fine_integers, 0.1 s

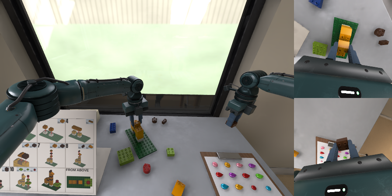R 544 -367 881, 1 -1 -100, 49 -87 1, 30. L 567 76 841, 1 0 -100, 51 -86 0, 30. Base. Camera 118 4 1256, 86 4 -52, 4 -100 0
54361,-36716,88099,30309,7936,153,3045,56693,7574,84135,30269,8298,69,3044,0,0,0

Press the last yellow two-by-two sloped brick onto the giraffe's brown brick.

54441,-36710,88016,30312,7937,129,0,56699,7574,82535,30290,8286,0,0,2,16,0
